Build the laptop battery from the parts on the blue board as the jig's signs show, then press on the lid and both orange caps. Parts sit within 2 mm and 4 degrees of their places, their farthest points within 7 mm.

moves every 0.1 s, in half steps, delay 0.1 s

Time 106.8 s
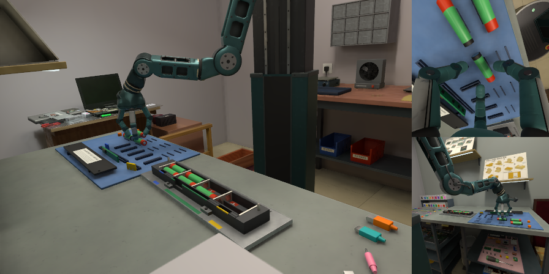C517 R435568496500600500594500466047t500469652i528516653m472516652e517511495

R500520500t500511500i489494500m510494500
R500510500t500501500i497498499m502499499
R500506500t500503499i494497497m505497498
Rt500504498i491495495m507496496
Rt500504498i493496496m505497497
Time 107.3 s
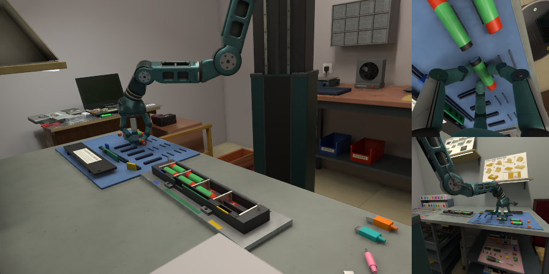C517 R435572496500600500594500466026t500478652i519511652m482511652e517511495

Rt500504499i492495497m506497498
Rt500503499
hold
Ri491495496
Rm504498498
hold
R500498500
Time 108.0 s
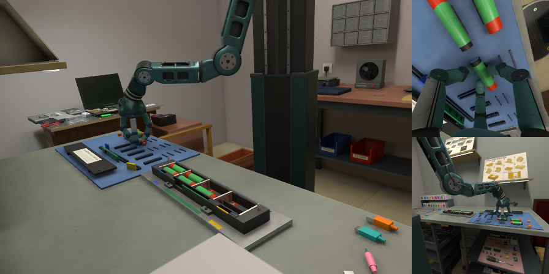C517 R435572496500600500594500466024t500480651i519511652m483510651e517511495

R500482500
R502464498t500503499i492495497m505497498
R509452489500508502500
R519446474497518506500
R533448453497534512500t500504498i490494495m506497497
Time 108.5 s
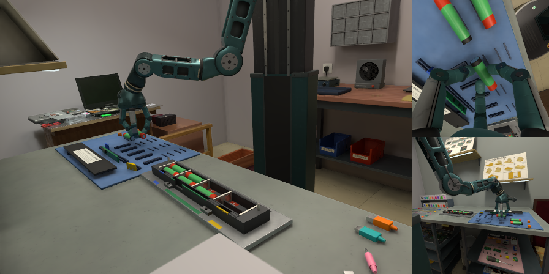C517 R436563493498600500592502460023t500481651i520511653m484509651e519511495

R545456434494550516500t500505498i489493495m506496497
R552472425488558519500i488493494m506497497
R556486421482560522500
R556492421476560522500
R554494423472558521500
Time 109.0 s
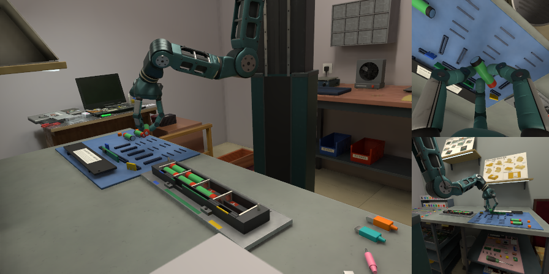C517 R450555472476597493557508419020t500483650i519511652m487508650e531514492

R552496423466556517500
R552498425459554512500
R552498425453550507500
R552498425451548503500
R550498425450546497500
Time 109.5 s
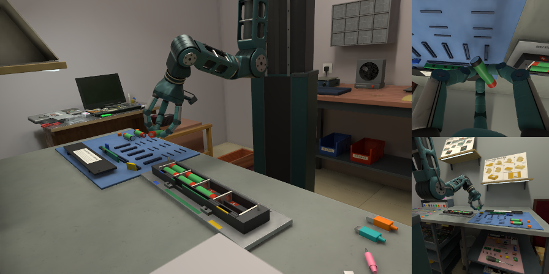C517 R464554451457586475511478403020t500483650i519511652m487508650e537514493

R550498425447544489500
R552498425447542483500
R552500425448540477500
R550500423451540469500
R550500421454538461500
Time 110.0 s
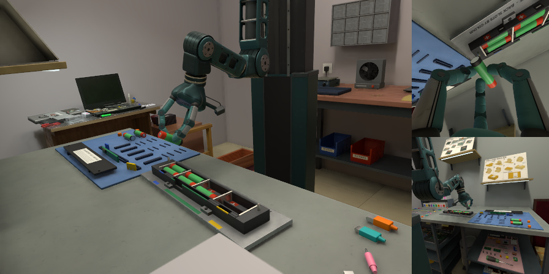C517 R478553430455577455467439428020t500483650i519511652m487508650e538514493

R550500419460538456500
R548500418467540452500
R548500418477540449500
R548500418485540446500
R548502418495544445500
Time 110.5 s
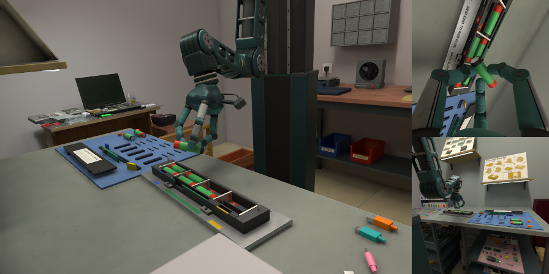C517 R490553411468580450425446462020t500483650i519511652m487508650e534513487

R546502418503546448500
R546502420511546451500
R544504422518548456500
R544508422526550460500
R544510424531550467500
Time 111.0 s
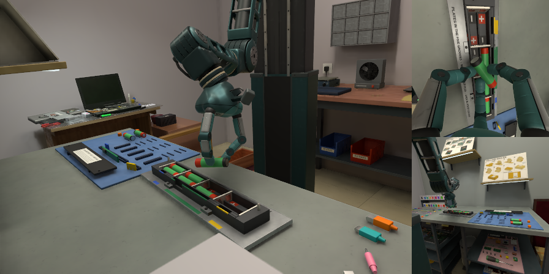C517 R503555390487594470401487500020t500483650i519511652m487508650e525507468

R541516428533550473500
R539520434530546481500
R529522451521534488500
R517522470513522495500
R507520487504512498500
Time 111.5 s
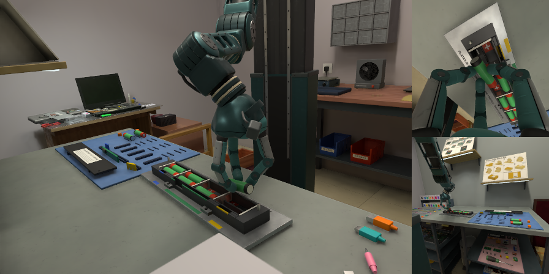C517 R514562374500600500408500539020t500483650i519511652m487508650e521490441

R500514496
R498508500t500502499i490494496m503498499
Rt500500499i492495497m501499500
hold
hold
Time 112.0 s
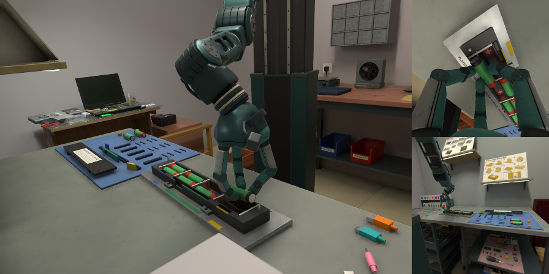C517 R514564373500600500409500540020t500482650i519511653m486508650e521489440

R500504502t500501500
R500508502
R500510502500502500500
R500506500m502499499
hold
